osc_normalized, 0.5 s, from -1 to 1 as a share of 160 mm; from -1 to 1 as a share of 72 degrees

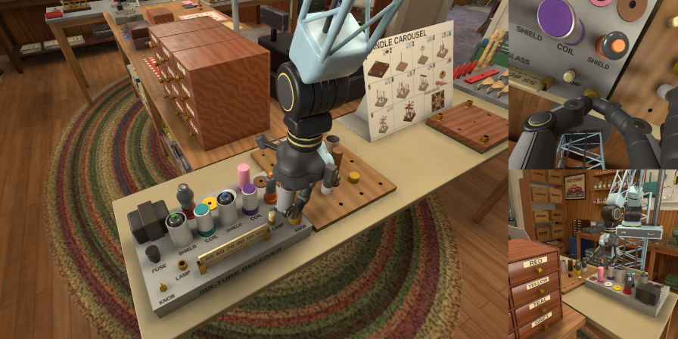R 555 -116 95, 1 0 -100, -9 -100 0, 0, tips 0 -13 176, 30 115 165, 0 7 178, -30 115 165. Camera 398 239 560, 44 -59 -68, -82 -58 -3

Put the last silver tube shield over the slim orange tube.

[0.012, -0.134, 0.238, 0.000, 0.000, -0.007, 0.85, 0.000, -0.080, 0.011, 0.000, 0.028, -0.028, 0.000, 0.111, 0.017, 0.000, 0.063, -0.048]
